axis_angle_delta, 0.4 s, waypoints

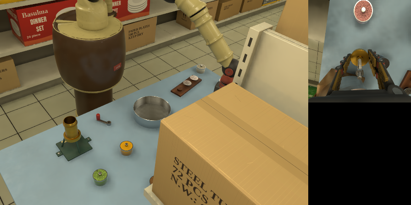R 788 79 73, 1 0 -100, -99 -11 0, 58. Base. Camera 1043 -973 977, -39 66 -64, 82 57 8

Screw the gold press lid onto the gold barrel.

position: -4.5 -5.5 6.2; rotation: 0.14 0.14 0.98 2.3; gripper: 4.8
base: 0.0 0.0 0.0
